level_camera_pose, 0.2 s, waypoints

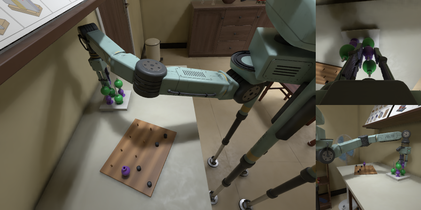R -288 464 626, 0 100 0, 11 0 99, 30. Base. Camera 583, -3 72 69, 100 4 0
R428616407500600500511500599030 B500500500

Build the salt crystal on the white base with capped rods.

R428617406500600500512500599040
